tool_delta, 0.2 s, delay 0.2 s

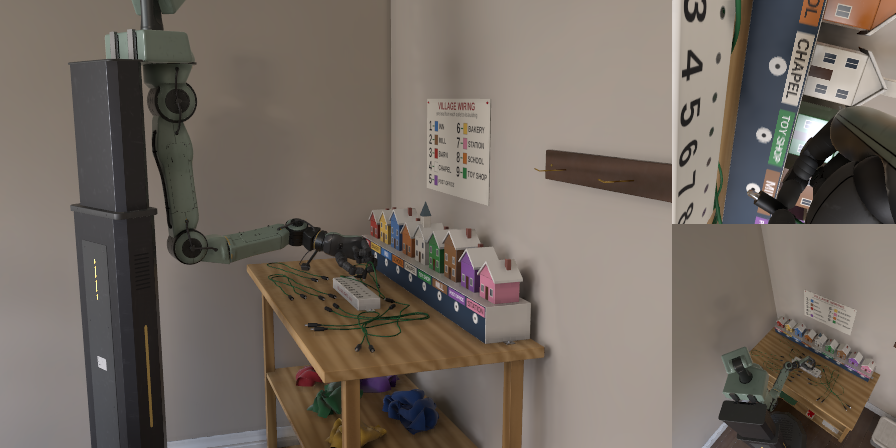R 85 509 2148, 47 41 -78, 87 -10 48, 0, tips 24 43 128, 26 65 130, 8 54 76, -13 52 67. Base. Camera 613, 0 17 99, 100 2 0

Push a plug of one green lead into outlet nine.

R511495536509500497500t502518490i503483489m500500500r500500500 B500500500
